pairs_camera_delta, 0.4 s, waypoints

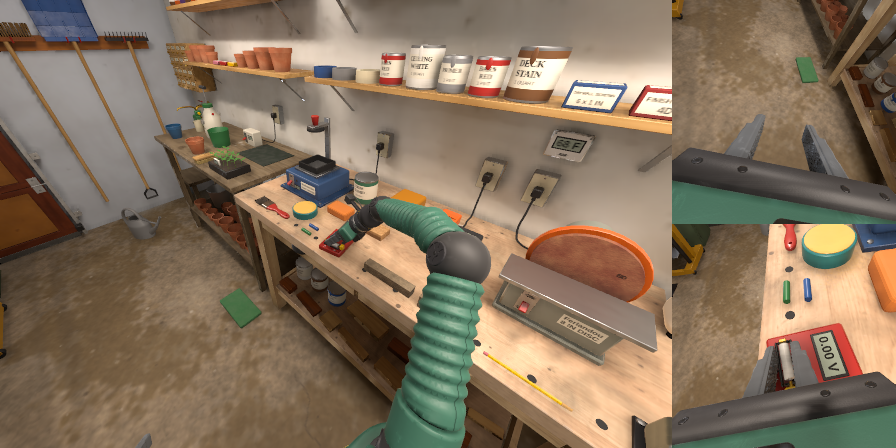R -15 56 880, -56 38 74, 55 -50 67, 21. L -434 475 517, -29 24 93, 90 -26 35, 54. Base. Head -48 37. Camera 1517, 0 -80 -60

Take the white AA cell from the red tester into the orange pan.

R: position x=+0 y=+0 z=+0 grip=-21 | L: position x=+0 y=+0 z=+0 rotation rx=+0.0 ry=+0.0 rz=+0.0 | base forward=+0 left=+0 turn_left=+0.0
